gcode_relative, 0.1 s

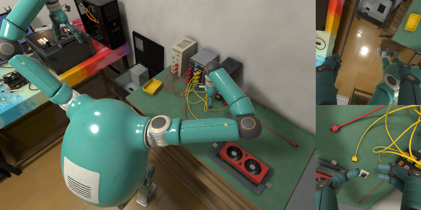R 419 -380 945, 4 -14 -99, 98 21 1, 34, tips 0 -26 130, 12 25 130, -12 25 131. L 329 389 1221, 0 0 -100, 0 -100 0, 126, tips 0 75 145, 12 -74 147, -12 -74 147. Base. Camera -250 -402 1722, 55 28 -79, 41 -91 -4

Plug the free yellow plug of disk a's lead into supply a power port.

T1 G91 G1 X-13.8 Y-12.0 Z-12.7 A0.2 B-0.1 C-5.0 S34.2
